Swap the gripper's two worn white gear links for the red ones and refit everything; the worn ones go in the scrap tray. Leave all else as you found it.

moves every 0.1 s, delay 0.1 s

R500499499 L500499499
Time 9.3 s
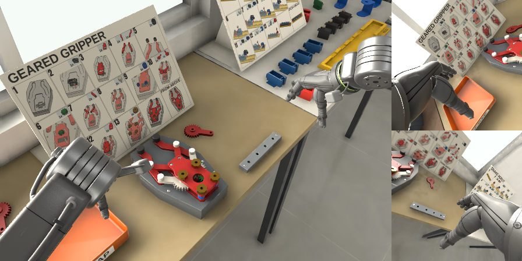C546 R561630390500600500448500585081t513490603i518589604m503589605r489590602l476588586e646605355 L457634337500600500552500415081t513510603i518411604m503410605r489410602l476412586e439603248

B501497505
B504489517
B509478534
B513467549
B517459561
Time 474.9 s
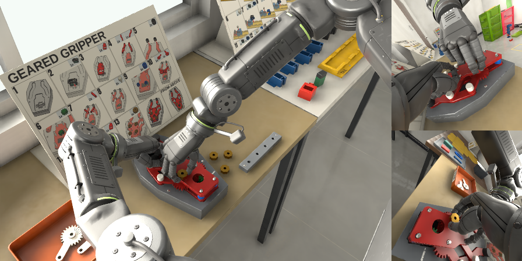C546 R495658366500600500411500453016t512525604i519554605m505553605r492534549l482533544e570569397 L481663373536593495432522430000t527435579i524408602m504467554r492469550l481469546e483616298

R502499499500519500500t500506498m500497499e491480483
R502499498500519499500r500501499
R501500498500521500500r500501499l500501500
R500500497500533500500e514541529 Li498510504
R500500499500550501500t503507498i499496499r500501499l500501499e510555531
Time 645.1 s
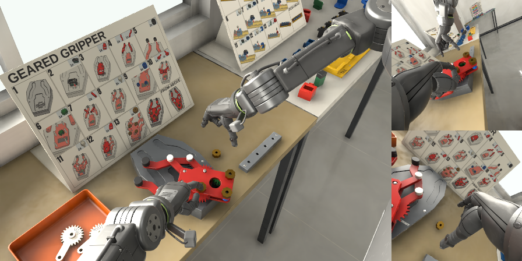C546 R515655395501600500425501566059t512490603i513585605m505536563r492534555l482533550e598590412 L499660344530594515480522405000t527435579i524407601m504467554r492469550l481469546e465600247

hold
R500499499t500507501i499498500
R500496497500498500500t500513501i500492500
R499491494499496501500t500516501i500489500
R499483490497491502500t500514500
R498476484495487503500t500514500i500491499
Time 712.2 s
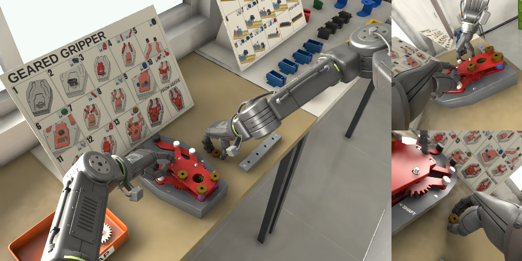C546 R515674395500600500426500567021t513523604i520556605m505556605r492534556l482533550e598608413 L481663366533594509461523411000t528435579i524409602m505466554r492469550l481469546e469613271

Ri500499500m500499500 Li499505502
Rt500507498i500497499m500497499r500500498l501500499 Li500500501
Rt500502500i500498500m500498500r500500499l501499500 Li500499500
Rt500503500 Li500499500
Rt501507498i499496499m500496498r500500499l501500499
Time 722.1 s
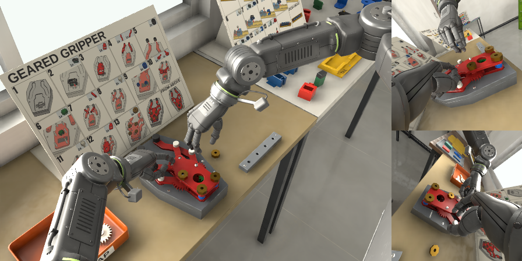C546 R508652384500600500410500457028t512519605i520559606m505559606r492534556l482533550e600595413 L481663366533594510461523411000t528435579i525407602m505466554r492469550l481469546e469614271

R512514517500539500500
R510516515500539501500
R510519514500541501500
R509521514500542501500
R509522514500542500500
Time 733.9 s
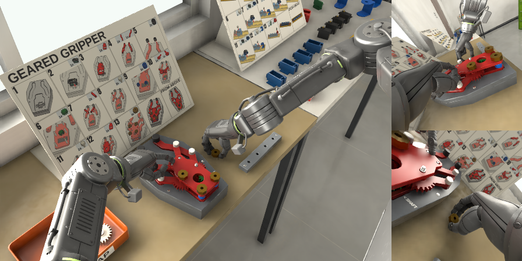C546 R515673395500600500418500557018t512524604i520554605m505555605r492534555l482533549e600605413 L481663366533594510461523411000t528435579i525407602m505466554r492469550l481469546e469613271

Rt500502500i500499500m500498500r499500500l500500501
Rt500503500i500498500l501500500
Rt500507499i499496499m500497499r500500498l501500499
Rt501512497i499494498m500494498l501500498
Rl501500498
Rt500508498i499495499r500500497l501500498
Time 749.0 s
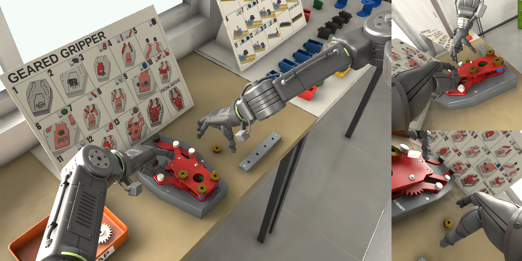C546 R515666398500600500415500553081t513490603i520589604m505590605r492534555l482533550e603601413 L481660366532594508461521410000t528435579i524408602m505466554r492469549l481469546e469611271

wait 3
Rt500507501i500498500m500497500
R501500499t500513501i500492501m500492500
R501501499t500516501i500488501m500487500
Rt500513500i500487500m500487500
R501502499500500501500t500513500i500489500m500488500
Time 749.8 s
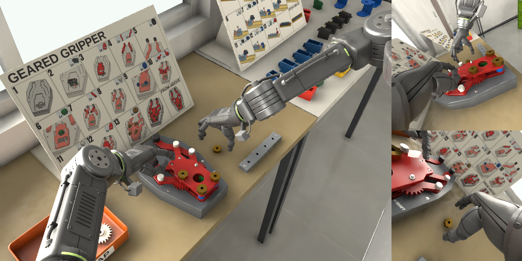C546 R515667398500600500415500553058t513506604i520576606m505577605r492534555l482533550e603601413 L481660366532594508461521410000t528435579i524408602m505466554r492469549l481469546e469611271

R501502499501500501500t500514500i500489500m500488500
R502502499t500508500i500488500m500488500
R502502499501500501500t500505500i500490500m500489500
Rt500503500m500495500
R501502500501500502500t500500499i500499500m500499500
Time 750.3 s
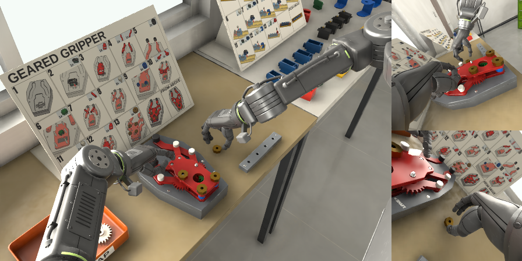C546 R516668398498600501415498553029t513518604i520560606m505560605r492534555l482533550e604601413 L481660366532594508461521410000t528435579i524408602m505466554r492469549l481469546e469611271

R501502500t500505499i500497499m500498499r500500499l500500499
R501502499t500499500i500499500m500499500r499500500l500500501
R501502499t500504500i500497500m500498500r500500499l500500499
R501502499501500501500t500505500i500497500m500497500r500500497l500500498
Rt500499500i500501500m500500501r500500501l500500501
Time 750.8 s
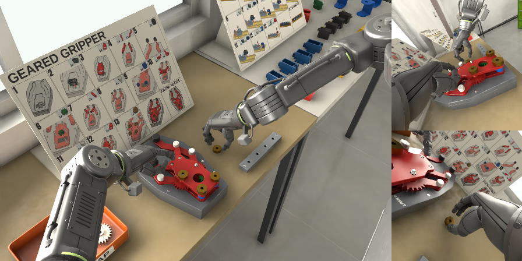C546 R516669398497600502415496553023t513522604i520557605m505558605r492534554l482533549e604602413 L481660366532594508461521410000t528435579i524408602m505466554r492469549l481469546e469611271

R501501499m500501500l500500501
R501501499r500500502
R501501499500500501500
hold
hold
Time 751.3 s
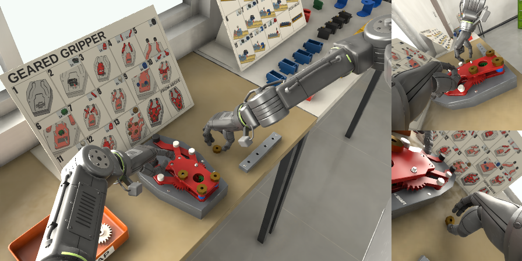C546 R516669398496600502415495553027t513519604i520559605m505559605r492534556l482533550e605603413 L481660366532594508461521410000t528435579i524408602m505466554r492469549l481469546e469611271

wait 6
R501502499
R501506499
R501509499
R500509499
R500508499
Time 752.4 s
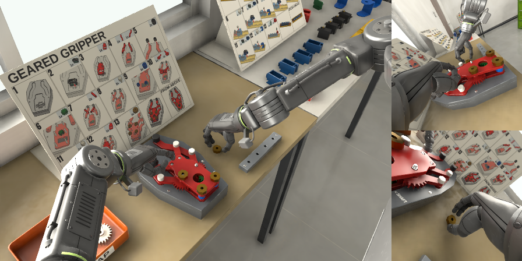C546 R516672398496600502415495553027t513519604i520559605m505559605r492534556l482533550e604604413 L481660366532594508461521410000t528435579i524408602m505466554r492469549l481469546e469611271

R500506498
hold
hold
Rt500500501
hold
hold
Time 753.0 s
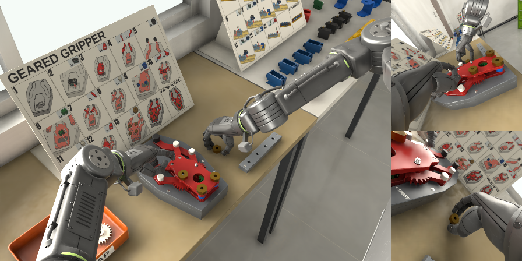C546 R516673398496600502415495553026t512520605i520559605m505559605r492534556l482533550e604605413 L481660366532594508461521410000t528435579i524408602m505466554r492469549l481469546e469611271

hold
Rt501505500i500495500m500496500
hold
Ri500495500m500496500
R500501500t500503499i500499500m500499500
Rt501505499i500498500m500499500r500500498l500500499
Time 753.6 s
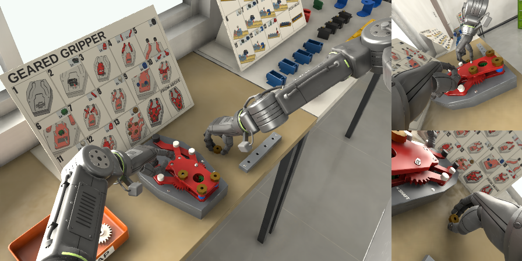C546 R516673398496600502415495553020t512523605i520554606m505555605r492534556l482533550e604605413 L481660366532594508461521410000t528435579i524408602m505466554r492469549l481469546e469611271

Rt501506498i500498499m500498499l501500498
Rt500505499r500500497
Rl500501498
Rr500500498
Rr500501498l500501499
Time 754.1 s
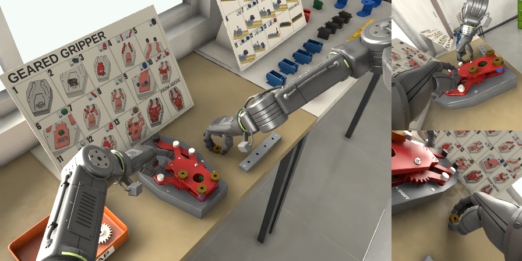C546 R516673398496600502415495553018t513524604i520554605m505555605r492534552l482534547e604605413 L481660366532594508461521410000t528435579i524408602m505466554r492469549l481469546e469611271

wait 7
R501499500
hold
R501498499
R500497499
R500496499
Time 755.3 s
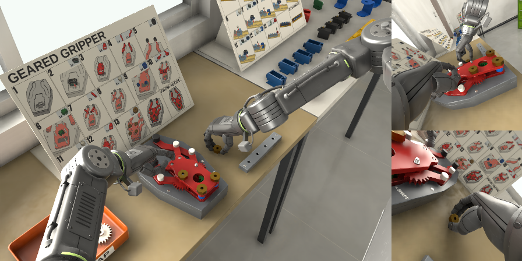C546 R516673398496600502415495553018t513524604i520554605m505555605r492535551l482534547e604605413 L481660366532594508461521410000t528435579i524408602m505466554r492469549l481469546e469611271

R500494499
R501493499
R501491499
R501491499
R500493499
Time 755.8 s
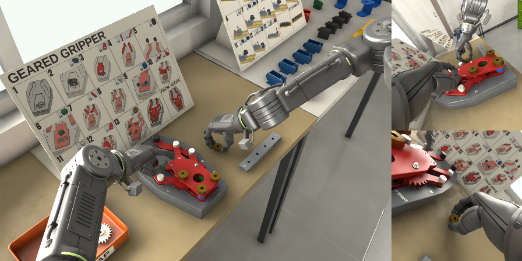C546 R516670398496600502415495553018t513524604i520554605m505555605r492535551l482534547e605604413 L481660366532594508461521410000t528435579i524408602m505466554r492469549l481469546e469611271

hold
hold
hold
R500492499501499500500
R500486498501496500500
R498481495500486500500
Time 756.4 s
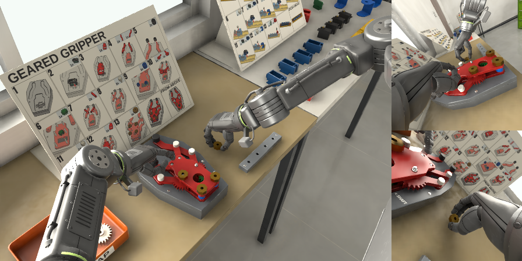C546 R516668398495600503415495552018t513524604i520554605m505555605r492535551l482534547e605603413 L481660366532594508461521410000t528435579i524408602m505466554r492469549l481469546e469611271

R496480490500474499500e506485500 Le501501500
R493479487500465499500
R491478485500460499500
R491478484500459499500
R490478483499458500500
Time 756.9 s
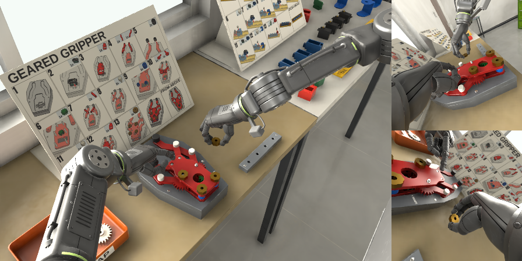C546 R514661394497600501401497516018t513524604i520554605m505555605r492535551l482534547e607597413 L481660366532594508461521410000t528435579i524408602m505466554r492469549l481469546e469611271

R490478483499458500500
R489479483499458500500
R489480482499459501500
R489482481499459501500
R489485480499460501500
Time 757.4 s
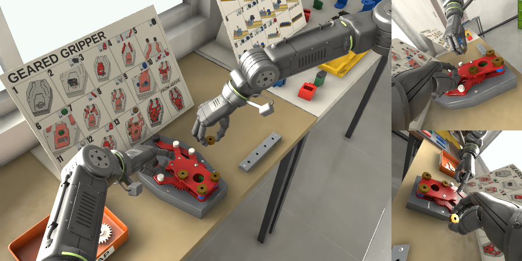C546 R510653388498600499409498460018t512524604i520554605m505555605r492535551l482534547e602594413 L481660366532594508461521410000t528435579i524408602m505466554r492469549l481469546e469611271

R489489479499461501500
R488494478499461501500e462508496
R487498477499460501500 Le500499502
R487501476499459501500
R488502477499460501500
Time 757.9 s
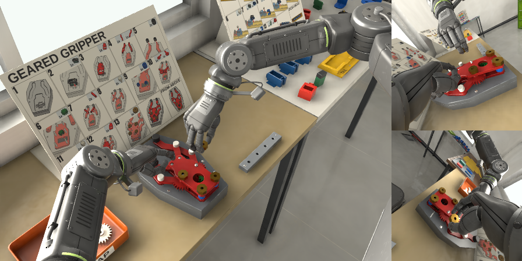C546 R505650380498600497443496418018t512524604i520554605m505555605r492535551l482534547e588597411 L481660366532594508461521410000t528435579i524408602m505466554r492469549l481469546e469611271

R491507482499467501500
R494510488499475501500
R498509494
R500505497500493500500
R501501499
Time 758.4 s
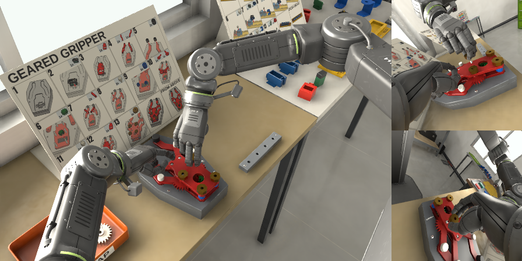C546 R502653374499600495479494402018t512524604i520554605m505555605r492535551l482534547e577601408 L481660366532594508461521411000t528435579i524408602m505466554r492469549l481469546e469611271

hold
hold
hold
R501503500
R501507500
R502509501
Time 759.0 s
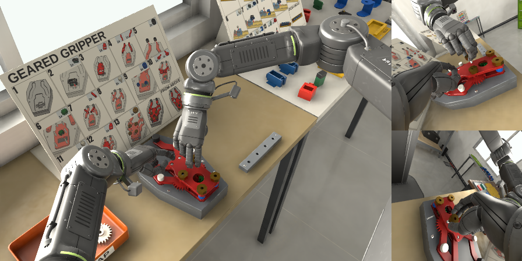C546 R502654374499600495480495402018t512524604i520554605m505555605r492535551l482534547e577602408 L481660366532594508461521410000t528435579i524408602m505466554r492469549l481469546e469611271

R501508500
R501506500
R501504499
hold
hold
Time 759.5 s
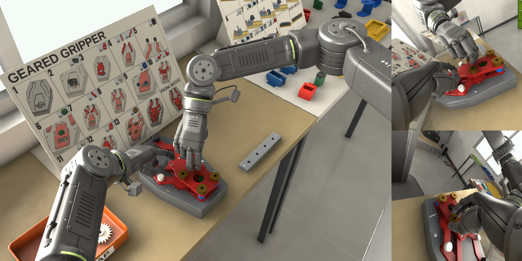C546 R502657374499600495480495402017t512524604i520554605m505555604r492535551l482534547e577603408 L481660366532594508461521411000t528435579i524408602m505466554r492469549l481469546e469611271

R501501500500504500500
R501501500500508500500
R501500499500515501500
R501500499500520501500e514495505
R501500499500524501500
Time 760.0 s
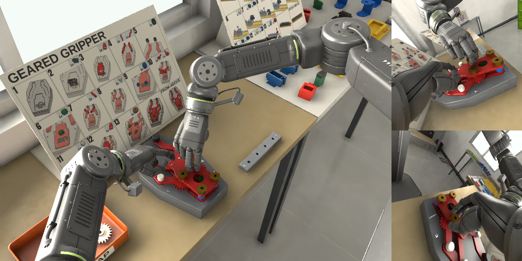C546 R502657374498600495464495407017t511525604i520554605m505555604r492535551l482534547e581602409 L481660366532594508461521411000t528435579i524408602m505466554r492469549l481469546e469611271

R501500499500527500500t502503500i499497500
R501499499499529500500
R501499499499532500500
R501500499500536500500e517481503
R501500499500540500500
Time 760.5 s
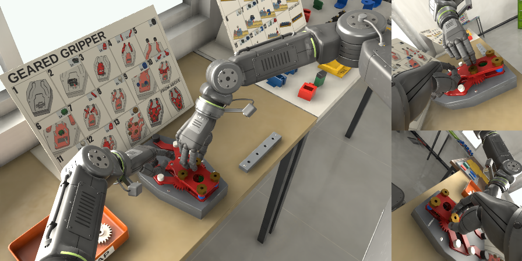C546 R502657374497600496432495427017t512525605i520555606m505555604r492535551l482534547e588598411 L481660366532594508461521410000t528435579i524408602m505466554r492469549l481469546e469611271

R501500498500545500500
R502500498500548501500e508484500
R502500497499553501500
R501499497499560501500
R499498498500566502500t502503499
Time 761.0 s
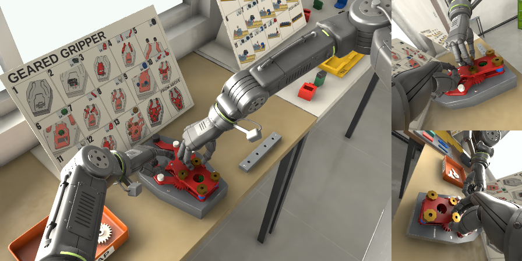C546 R503658374497600500400497495016t513526604i520554606m505556605r492535551l482534547e591593412 L481660366532594508461521410000t528435579i524408602m505466554r492469549l481469546e469611271

R498498499501570502500t501504499
R497498499501571502500t500503499m500497500e447499485
R498498498501570502500e433469473
R498499498502570501500e420438453
R499498499503570500500e420423436
